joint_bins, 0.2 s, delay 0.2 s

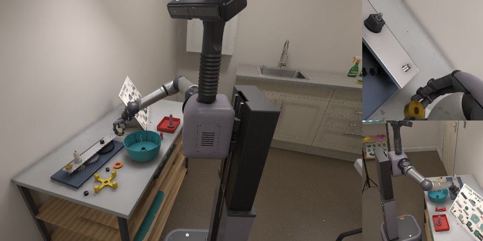R joints 89 81 66 102 -130 -40 58, 493 -374 52, 0 0 -100, 97 -26 0, 19, tips 13 22 104, 20 53 106, 5 54 105, -8 36 47. Torso joints 791. Base. Camera 136 623 688, 0 -88 -47, -100 -1 3

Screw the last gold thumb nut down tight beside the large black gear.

137 121 132 121 162 125 82 13 128 128 128 128 128 128 128 128 128 128 128 128 128 128 128 128
